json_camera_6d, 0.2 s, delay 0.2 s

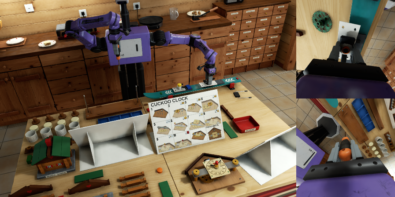R -198 -307 1613, 6 82 57, -26 57 -78, 33. L 448 -127 1846, 6 83 56, -20 -54 82, 35. Base. Camera 1078, -6 -82 -57
{"right": {"position": [-0.198, -0.307, 1.613], "rotation": [0.964, 0.100, -0.246, -0.258, 0.568, -0.781], "gripper": 0.033}, "left": {"position": [0.448, -0.127, 1.846], "rotation": [-0.979, 0.159, -0.131, -0.197, -0.538, 0.820], "gripper": 0.035}, "base": [0.000, 0.000, 0.000]}

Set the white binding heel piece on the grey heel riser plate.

{"right": {"position": [-0.199, -0.308, 1.613], "rotation": [0.964, 0.100, -0.246, -0.258, 0.568, -0.782], "gripper": 0.000}, "left": {"position": [0.518, -0.153, 1.895], "rotation": [-0.969, 0.191, -0.159, -0.239, -0.540, 0.807], "gripper": 0.000}, "base": [0.000, 0.000, 0.000]}
